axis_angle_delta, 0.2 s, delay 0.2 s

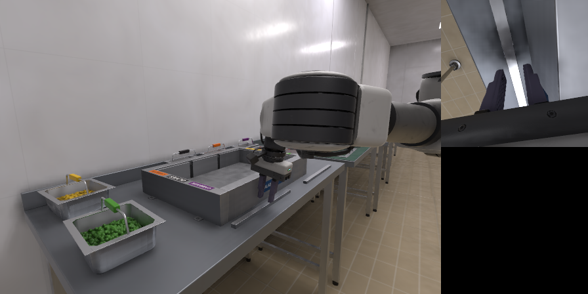R 632 -48 40, 16 -2 -99, 97 -18 16, 26. Base. Camera 408 583 312, 51 -84 -17, -86 -52 -2

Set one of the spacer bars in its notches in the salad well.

position: 0.2 -0.1 -2.1
base: 0.0 0.0 0.0
